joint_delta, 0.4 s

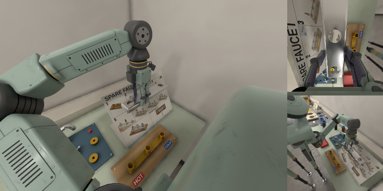R joints -18 116 61 111 54 105 -15, 479 -272 250, 0 0 -100, -100 0 0, 55. Torso joints 602. Base. Camera 219 -58 534, 57 -53 -63, -68 -74 0

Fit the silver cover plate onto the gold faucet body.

R499500498501499500499491 B462532499
